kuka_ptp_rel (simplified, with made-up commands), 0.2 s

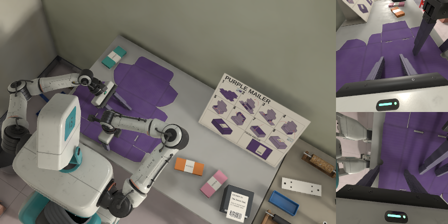R joints 118 13 -111 122 104 -65 9, 311 -21 17, 5 0 -100, 100 2 5, 91. L joints 54 40 -58 104 -84 62 -40, 449 0 19, 1 -77 -63, -100 -1 0, 56. Torso joints 216. Base. Camera -180 -405 1686, 40 13 -91, 48 -87 9

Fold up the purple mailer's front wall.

R: PTP_REL {A1 0.89, A2 0.65, A3 1.43, A4 -0.52, A5 1.82, A6 -1.46, A7 -1.19}
R: GRIP(90.0)
